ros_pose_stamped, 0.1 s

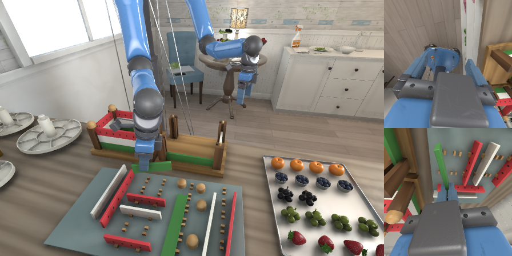R 408 -546 107, -15 -14 -98, 63 -78 1, 7. L 531 -14 164, 0 0 -100, 0 -100 0, 94. Base. Camera 767 -806 539, -46 68 -57, 83 55 -1
right_pose: {position: {x: 0.4077, y: -0.5463, z: 0.1072}, orientation: {x: 0.937, y: 0.333, z: -0.095, w: 0.039}}
right_gripper: {position: 0.0068}
left_pose: {position: {x: 0.5313, y: -0.0141, z: 0.1640}, orientation: {x: -1.000, y: 0.000, z: 0.000, w: 0.000}}
left_gripper: {position: 0.0940}
base: {forward: 0.0000, left: 0.0000, turn_left: 0.000}

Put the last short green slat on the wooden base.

right_pose: {position: {x: 0.4041, y: -0.5328, z: 0.1258}, orientation: {x: 0.908, y: 0.406, z: -0.093, w: 0.045}}
right_gripper: {position: 0.0000}
left_pose: {position: {x: 0.5316, y: -0.0145, z: 0.1639}, orientation: {x: -1.000, y: 0.000, z: 0.000, w: 0.000}}
base: {forward: 0.0000, left: 0.0001, turn_left: 0.000}
